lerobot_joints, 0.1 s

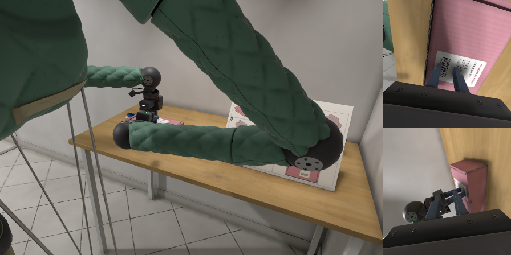R joints 30 43 -96 125 -52 -78 12, 495 -65 156, 96 17 -23, -24 6 -97, 28. L joints 39 29 -71 106 45 -91 -22, 604 20 86, 1 0 -100, 100 -1 1, 29. Torso joints 912. Base. Camera -229 -554 562, 82 37 -44, 43 -90 3
{"right_j1.pos": 30.2, "right_j2.pos": 43.4, "right_j3.pos": -96.0, "right_j4.pos": 125.4, "right_j5.pos": -52.1, "right_j6.pos": -78.5, "right_j7.pos": 12.4, "right_grip.pos": 26, "left_j1.pos": 38.8, "left_j2.pos": 29.1, "left_j3.pos": -71.4, "left_j4.pos": 105.6, "left_j5.pos": 44.9, "left_j6.pos": -91.4, "left_j7.pos": -22.4, "left_grip.pos": 26, "t1.pos": 911.9, "forward.pos": 0.0, "left.pos": 0.0, "turn_left.pos": 0.0}

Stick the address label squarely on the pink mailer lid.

{"right_j1.pos": 30.3, "right_j2.pos": 43.4, "right_j3.pos": -95.9, "right_j4.pos": 125.4, "right_j5.pos": -52.0, "right_j6.pos": -78.5, "right_j7.pos": 12.4, "right_grip.pos": 26, "left_j1.pos": 38.6, "left_j2.pos": 28.9, "left_j3.pos": -71.5, "left_j4.pos": 104.7, "left_j5.pos": 45.1, "left_j6.pos": -90.9, "left_j7.pos": -22.7, "left_grip.pos": 27, "t1.pos": 911.0, "forward.pos": 0.0, "left.pos": -0.1, "turn_left.pos": 0.0}
